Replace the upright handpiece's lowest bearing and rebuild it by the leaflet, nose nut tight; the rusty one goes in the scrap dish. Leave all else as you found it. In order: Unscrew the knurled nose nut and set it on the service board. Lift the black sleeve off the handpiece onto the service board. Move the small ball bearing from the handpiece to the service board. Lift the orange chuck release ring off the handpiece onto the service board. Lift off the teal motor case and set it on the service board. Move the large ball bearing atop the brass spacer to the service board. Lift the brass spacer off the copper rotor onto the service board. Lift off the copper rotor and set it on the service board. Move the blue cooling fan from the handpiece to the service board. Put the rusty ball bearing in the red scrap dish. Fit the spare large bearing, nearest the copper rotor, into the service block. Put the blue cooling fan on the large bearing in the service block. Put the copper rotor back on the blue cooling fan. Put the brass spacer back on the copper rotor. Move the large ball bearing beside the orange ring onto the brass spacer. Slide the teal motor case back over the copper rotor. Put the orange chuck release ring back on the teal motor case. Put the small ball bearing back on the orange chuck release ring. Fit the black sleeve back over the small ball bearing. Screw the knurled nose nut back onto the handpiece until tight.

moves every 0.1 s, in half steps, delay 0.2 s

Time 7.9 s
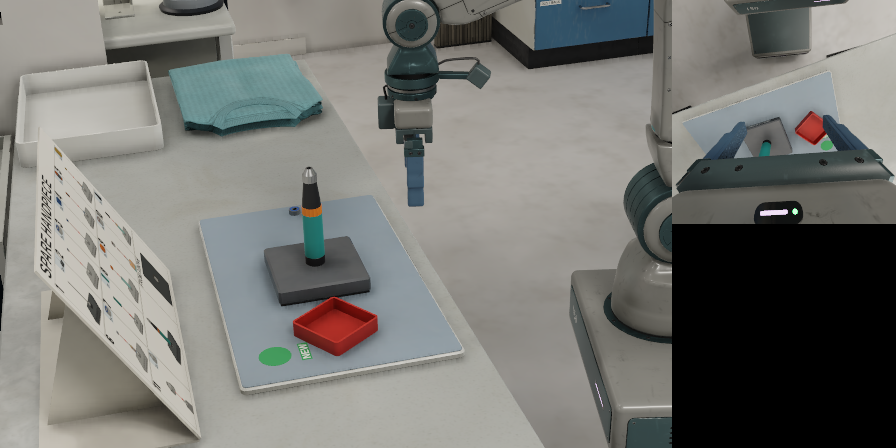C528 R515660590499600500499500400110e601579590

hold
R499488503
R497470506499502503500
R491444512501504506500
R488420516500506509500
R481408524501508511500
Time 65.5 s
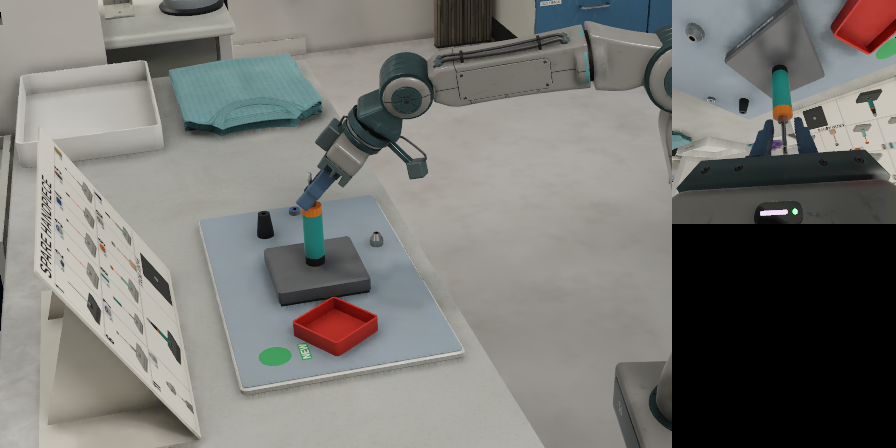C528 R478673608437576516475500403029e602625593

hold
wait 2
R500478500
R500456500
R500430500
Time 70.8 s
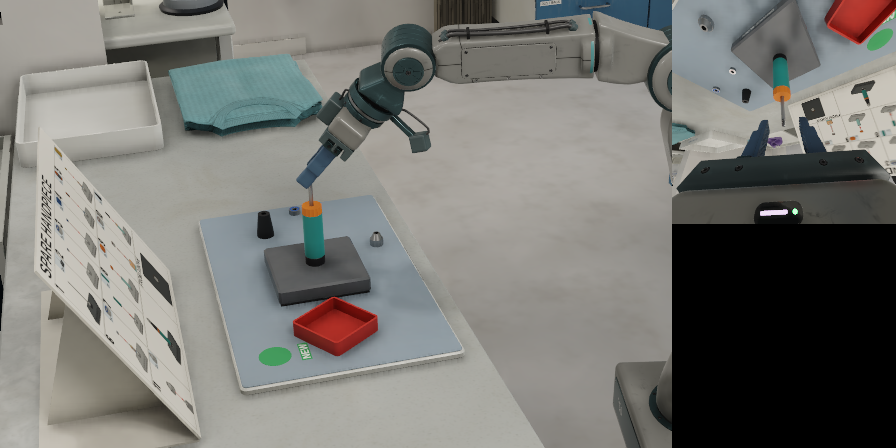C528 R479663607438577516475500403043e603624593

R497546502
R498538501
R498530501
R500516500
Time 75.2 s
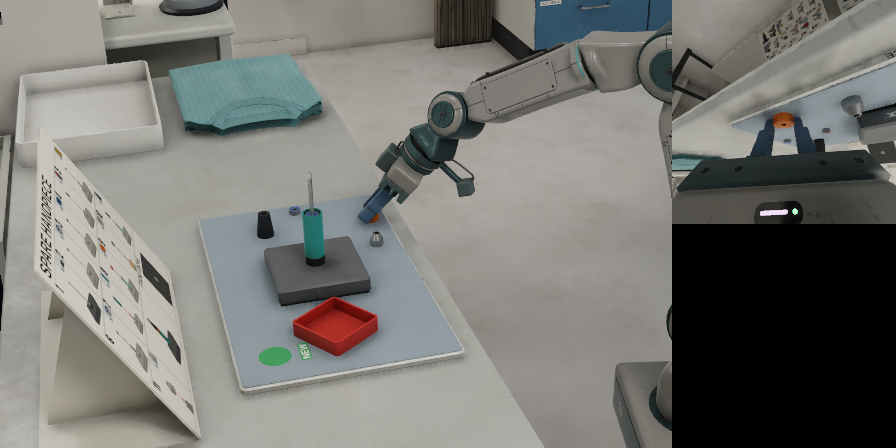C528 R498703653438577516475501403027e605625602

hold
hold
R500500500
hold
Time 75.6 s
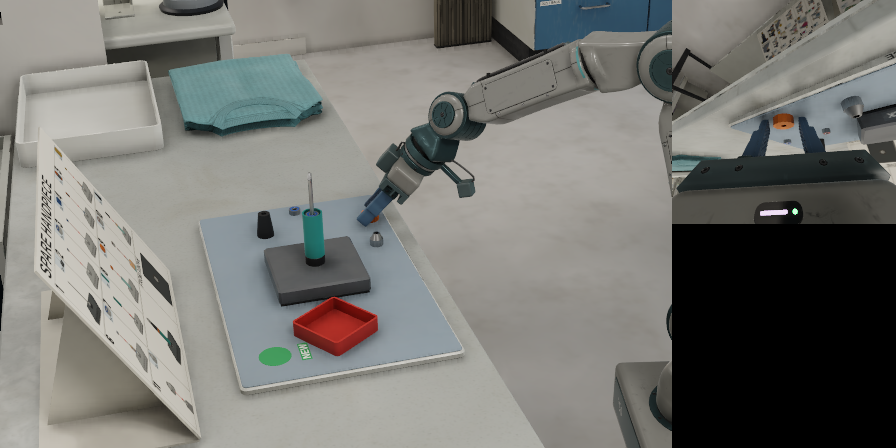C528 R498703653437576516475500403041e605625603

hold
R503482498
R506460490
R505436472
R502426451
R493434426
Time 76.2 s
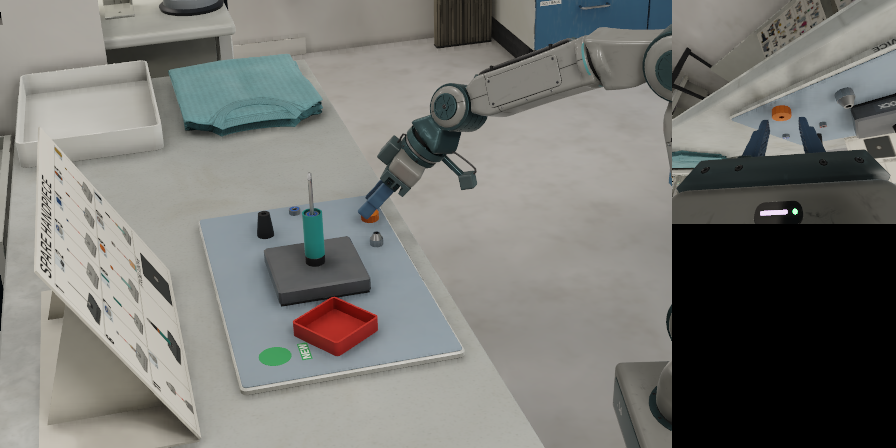C528 R499696650437576516475500403041e608624599

R485448410
R480462401
R480464401
R480466401
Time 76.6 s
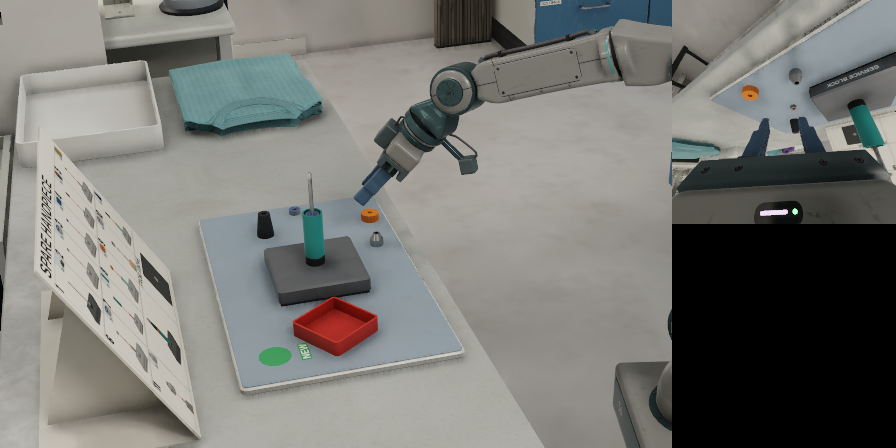C528 R497685636437576516475500403041e613623594

R477466401
R466468407
R456472421
R444482453
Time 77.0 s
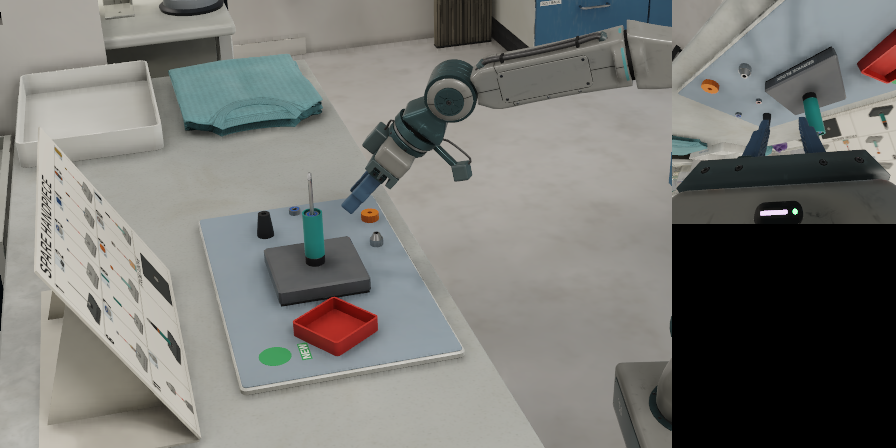C528 R493678615437576516475500403041e615623591

R440490483
R451498502
R469500506
R486498503500500500500
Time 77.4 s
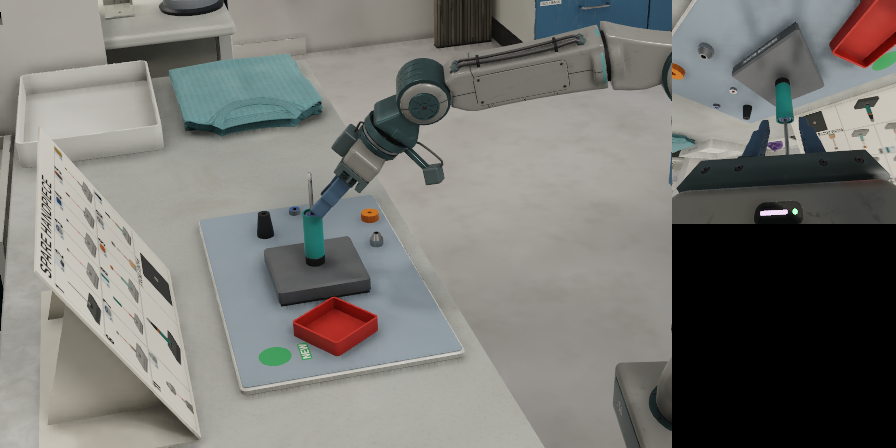C528 R481675607438577516475500403041e605624594

hold
hold
hold
R498518501
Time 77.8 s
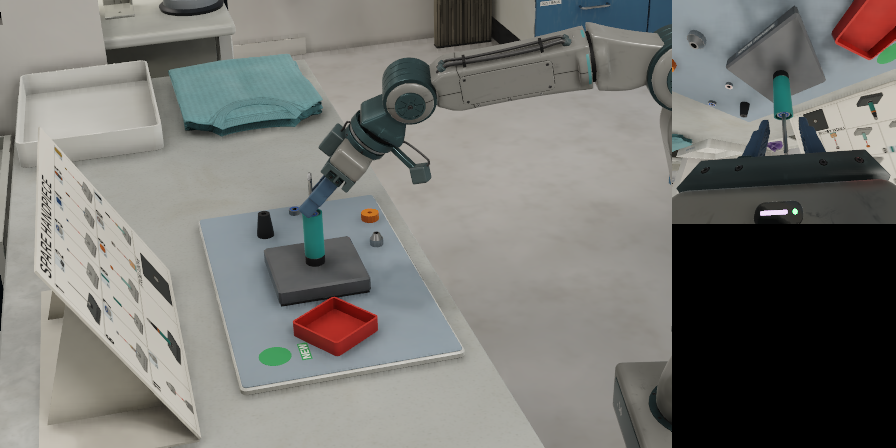C528 R479675608438577516475500403041e603624594

R497538502
R495550503
R496546500
R497538499
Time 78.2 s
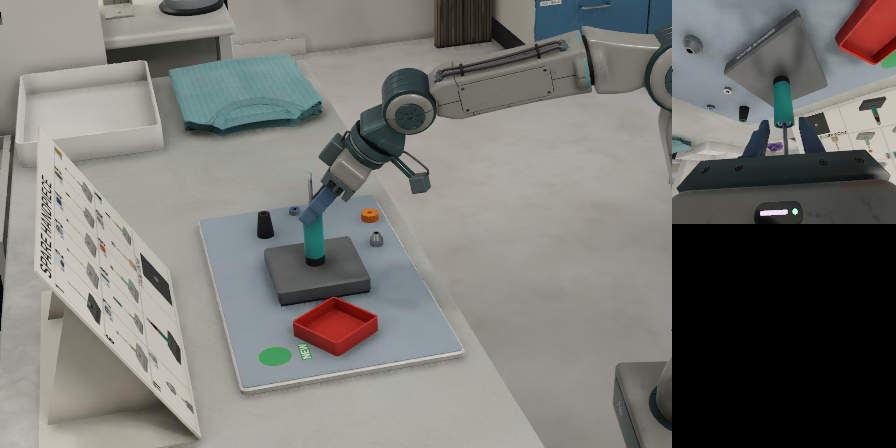C528 R478680608438577516475500403041e602625594

R500528500
R501514502
R500506500
hold
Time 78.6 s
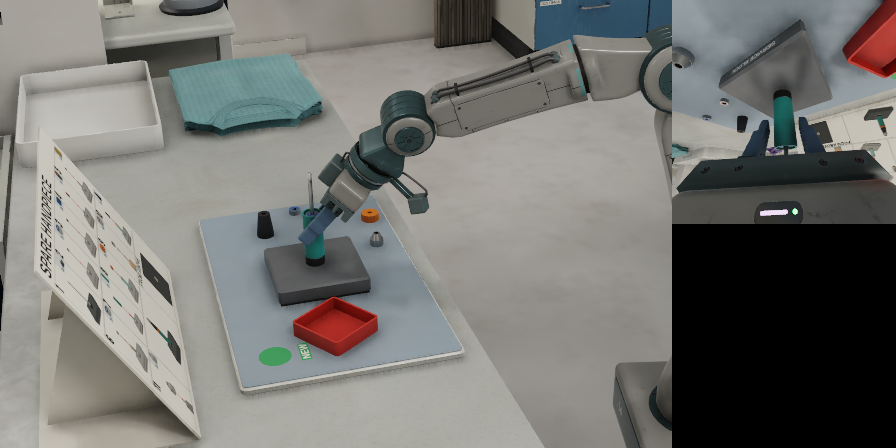C528 R478687608438576516475500403041e601625595

hold
R500498500500500500460
hold
hold
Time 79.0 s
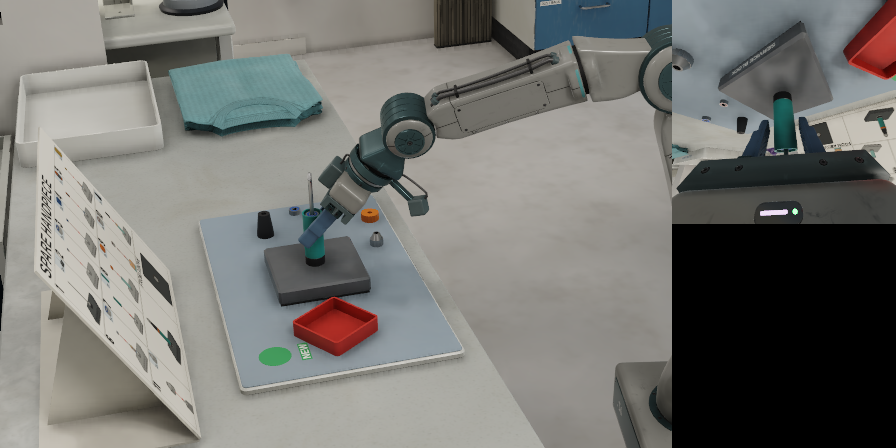C528 R478687608438577516475500403041e600625595

hold
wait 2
R500478500
R500454500
R500428500
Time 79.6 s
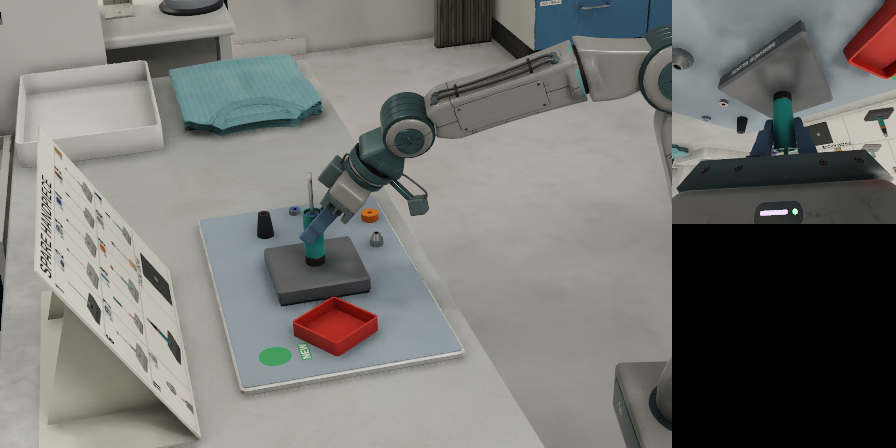C528 R478686608438577516475500403028e601625595

R500414500
R500406500
R500404500
R498406501
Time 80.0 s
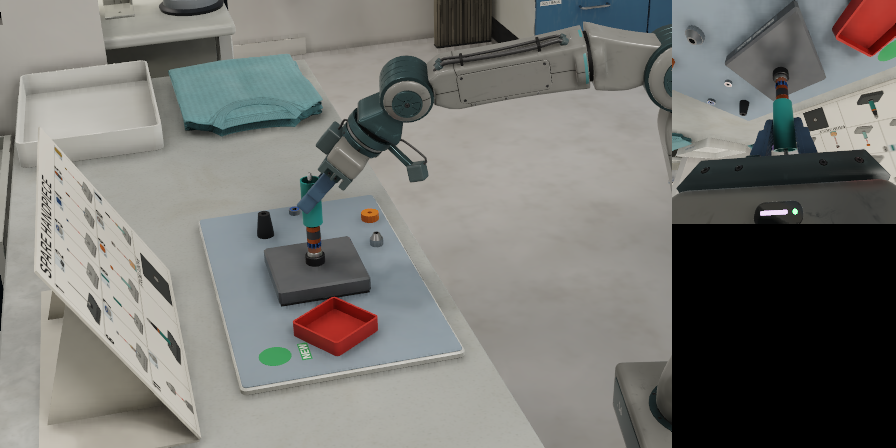C528 R478671608438577516475500403028e602625594

R495410496
R479424479
R461448458
R444490440
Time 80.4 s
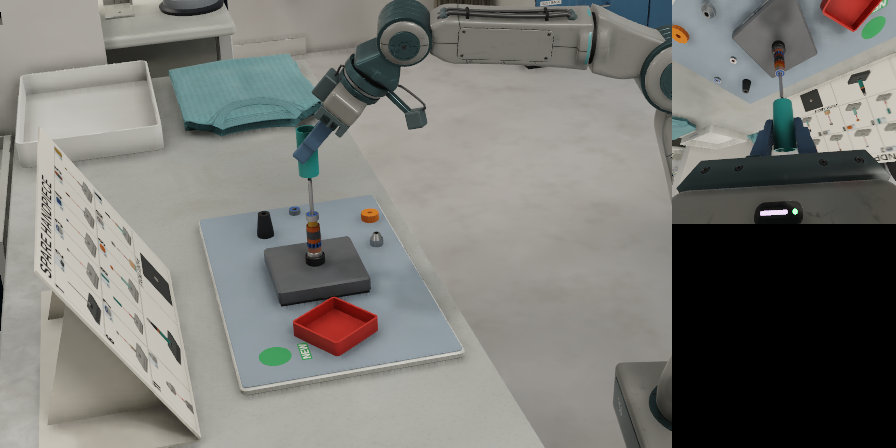C528 R477652607438577516475500403028e601625595

R438532434e438520500
R445570441
R457590455
R468600463
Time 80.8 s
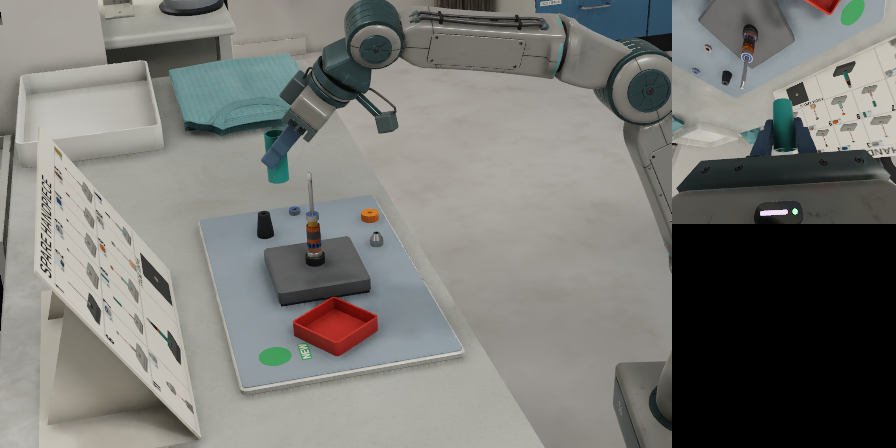C528 R466653595438577516475500403028e589629595

R472604465
R474606469
R476604472
R481592478
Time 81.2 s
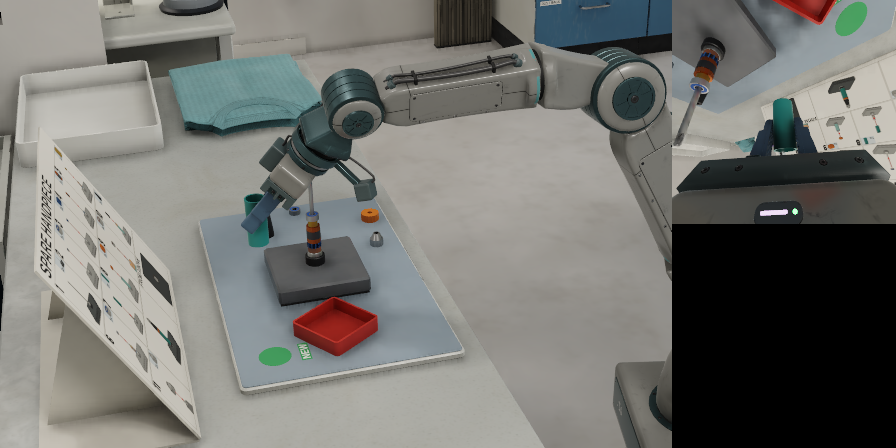C528 R458676587438577516475500403028e582632593

R490578487
R497558495
R499542498
R500528500
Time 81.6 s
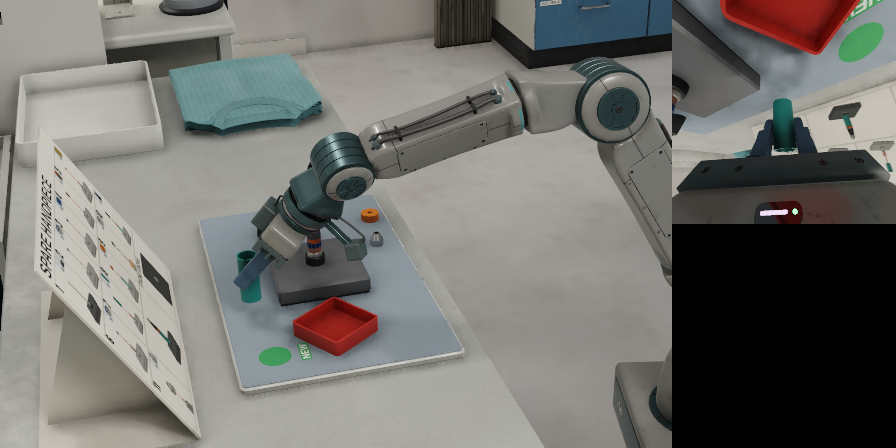C528 R456692584437576516475500403028e578633592

R500518500
R500510500
hold
hold
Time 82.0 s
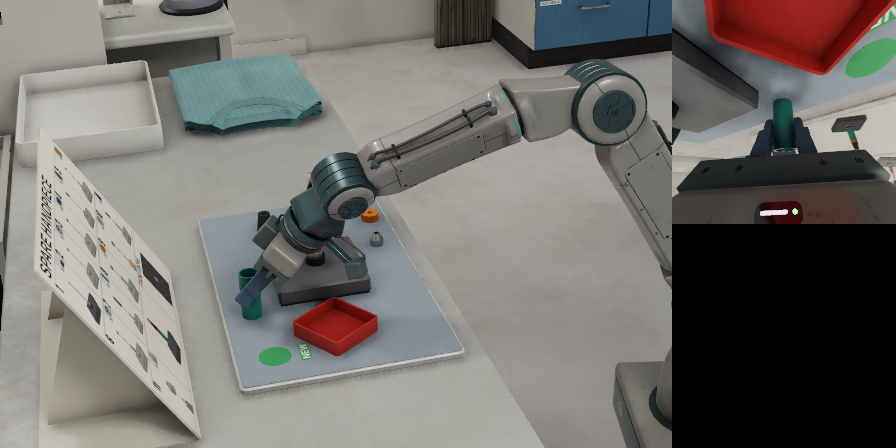C528 R456697584437576516475500403028e577634591

R500500500
hold
hold
hold
R500500500500500500513
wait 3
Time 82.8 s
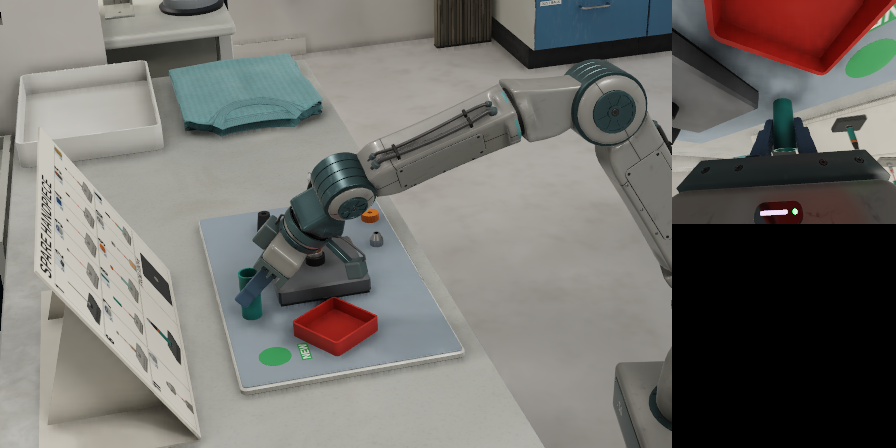C528 R456697584437576516475500403028e577634591

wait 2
R502478499
R504454500
R509420500
R516404500
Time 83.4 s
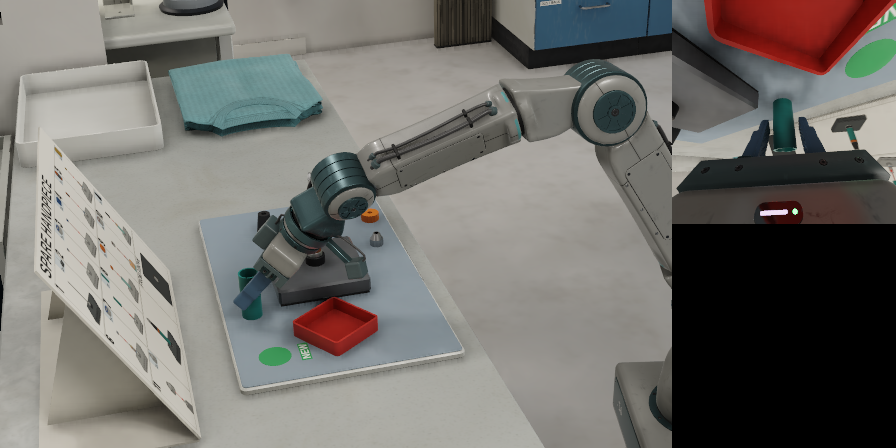C528 R456694583437576516475500403041e578633591

R538400506
R562412516500500500492
R584436527
R598460533
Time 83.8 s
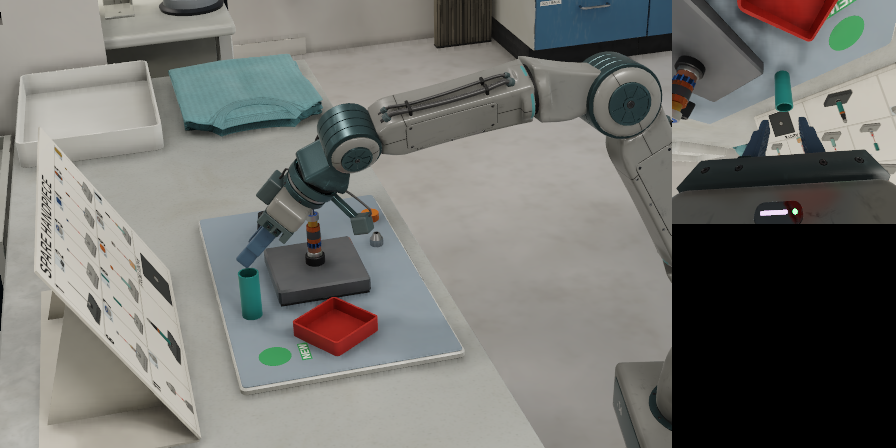C528 R460678584437576516475500403041e583631591

R606474539
R601478547
R570486569
R533494585
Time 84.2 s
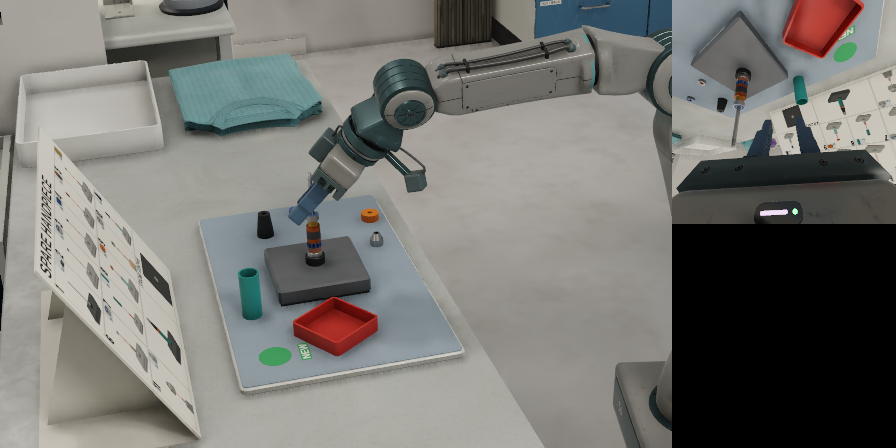C528 R479668590437576516475499403033e603624591

R485500572
R453500542
R447502520
R463502511
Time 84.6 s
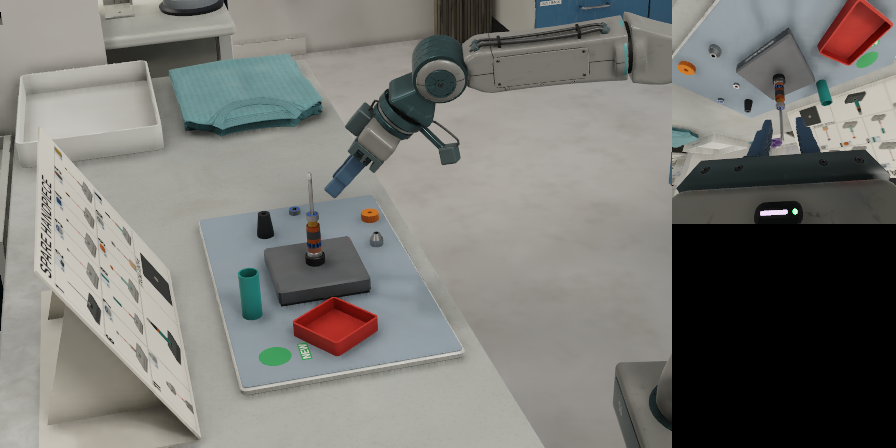C528 R487665605437576516475499403033e612623591

R484498504
hold
hold
R496520500
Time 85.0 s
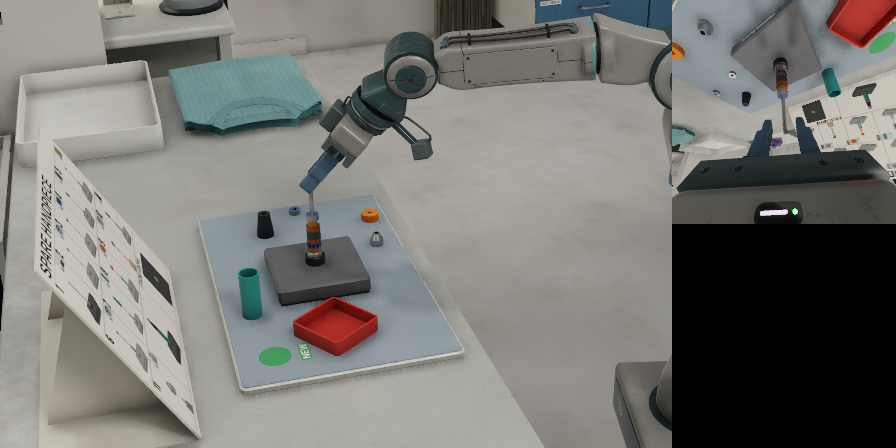C528 R479666608438577516475500403033e603624593

R493538499
R493550499
R496544500
R497538502
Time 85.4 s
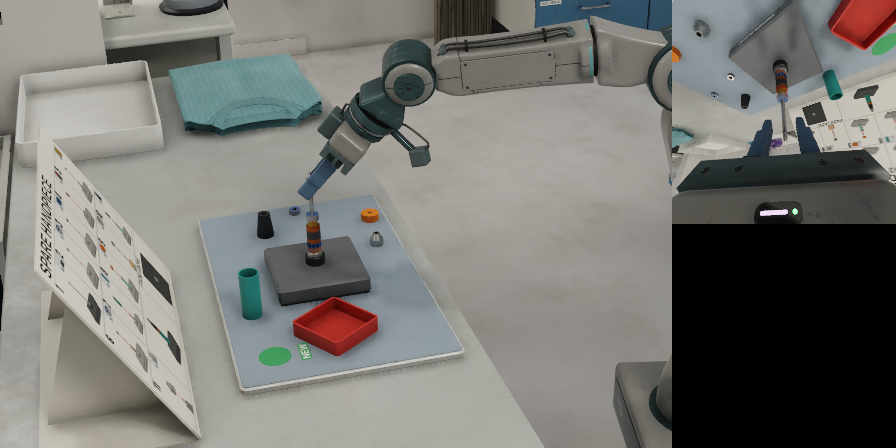C528 R478670608438576516475500403033e603624594

R498528501
R500514500
R500506500
hold
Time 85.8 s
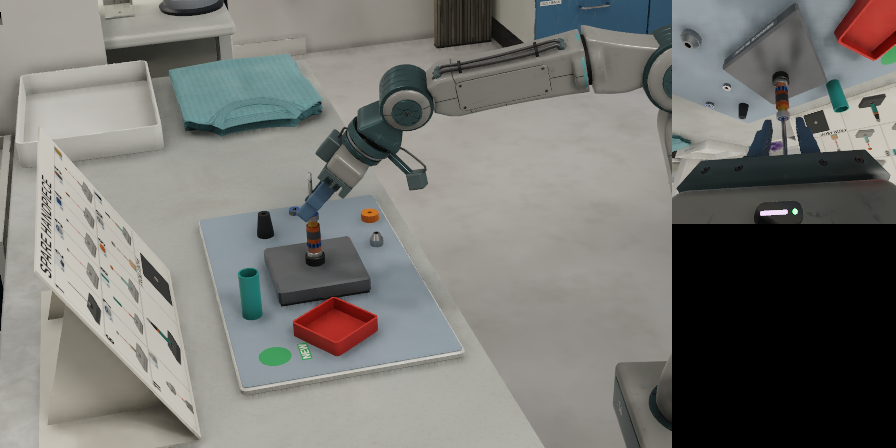C528 R477678608437576516475500403033e601625594

R500500500500500500467
hold
hold
hold
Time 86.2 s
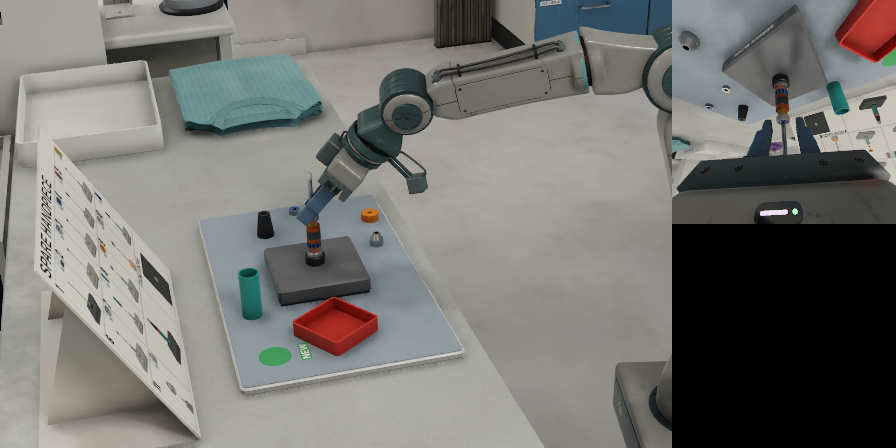C528 R477678608437576516475500403018e601625594

hold
hold
R500484500
R500464500
R500442500
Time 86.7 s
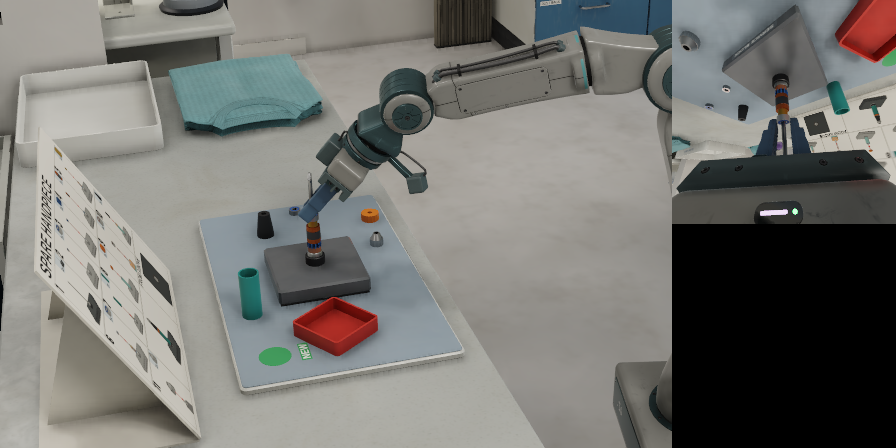C528 R477678608437576516475500403018e601625594

R500430500
R500422500
R500424504
R508434527
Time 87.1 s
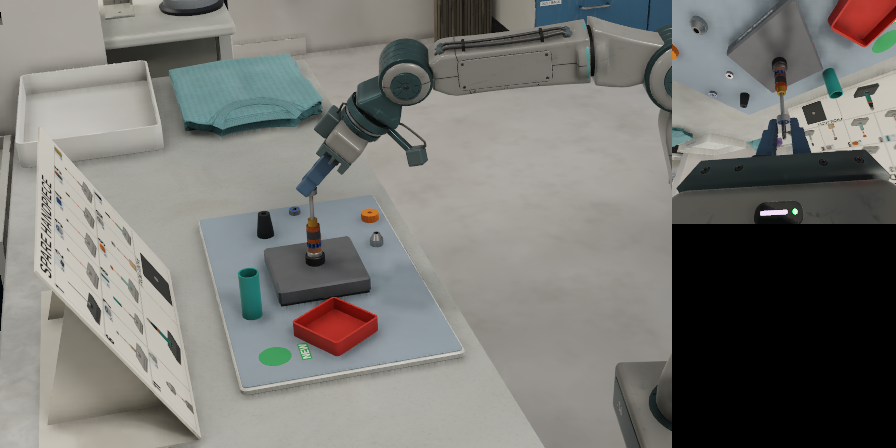C528 R478666608437576516475500403018e602625594

R519450558
R526486584
R530528591
R527566581
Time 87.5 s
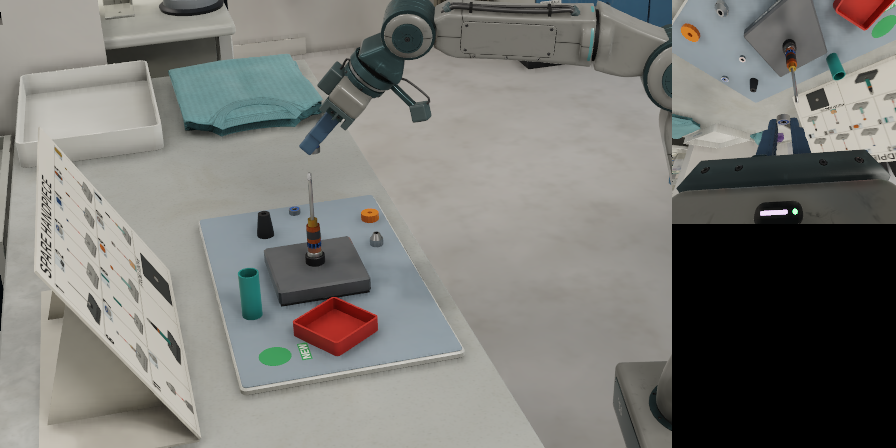C528 R480653615437576516475500403018e602625595

R523586567
R519598556
R518602549
R514606542
